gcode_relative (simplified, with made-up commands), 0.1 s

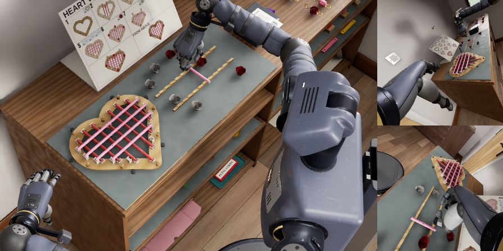R 378 -536 122, -11 -7 -99, 53 84 -12, 8, tips 18 31 106, 18 63 107, 7 44 74, -10 41 66, -21 39 59. L 661 70 247, -3 -41 -91, -5 91 -40, 96, tips 15 12 123, 21 -106 124, 4 -106 125, -13 -107 122, -28 -104 102. Camera 296 711 1621, 3 -56 -83, -99 -14 5

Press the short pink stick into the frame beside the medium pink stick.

T1 G91 G1 X-6.0 Y-8.5 Z2.1 A1.1 B-1.1 C-0.1 S7.8
